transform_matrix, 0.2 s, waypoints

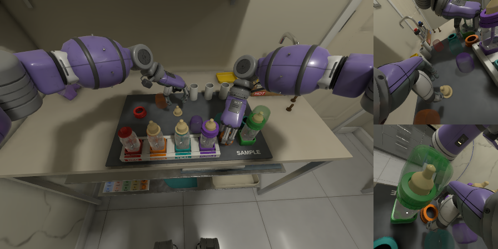R 448 -175 59, 0 0 -100, -89 46 0, 65, tips 14 7 124, 23 86 126, 6 87 125, -10 40 66. L 600 18 84, -1 0 -100, -32 95 0, 42, tips 15 -18 124, 24 -75 125, 6 -75 125, -10 -41 66. Base. Head -3 53. Camera 166 -4 488, 61 -3 -80, -5 -100 0
right matrix: -0.460 -0.888 0.003 0.448 -0.888 0.460 -0.003 -0.175 0.001 -0.004 -1.000 0.059; gripper: 0.065; thumb: 0.014 0.007 0.124; index: 0.023 0.086 0.126; middle: 0.006 0.087 0.125; ring: -0.010 0.040 0.066
left matrix: -0.947 -0.320 -0.005 0.600 -0.320 0.947 -0.004 0.018 0.006 -0.002 -1.000 0.084; gripper: 0.042; thumb: 0.015 -0.018 0.124; index: 0.024 -0.075 0.125; middle: 0.006 -0.075 0.125; ring: -0.010 -0.041 0.066
base: 0.000 0.000 0.000
head: -0.048 0.920

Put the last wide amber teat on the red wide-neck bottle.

right gripper: 0.064; middle: 0.006 0.086 0.125; ring: -0.010 0.040 0.065
left matrix: -0.947 -0.321 0.001 0.601 -0.321 0.947 -0.003 0.019 0.000 -0.003 -1.000 0.075
